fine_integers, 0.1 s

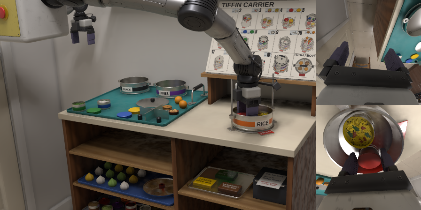R 438 -603 48, 0 0 -100, -63 -78 0, 59. L 559 300 238, 0 0 -100, 0 -100 0, 94. Base. Camera -860 -1215 532, 76 58 -29, 60 -80 -5
43802,-60327,4764,-29573,10481,-24,5859,55898,29960,23837,31406,9,-8,9400,0,0,0

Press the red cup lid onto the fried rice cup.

43728,-60266,3865,-29574,10472,-15,4862,55904,29970,23846,31407,9,-7,9400,-11,-1,0
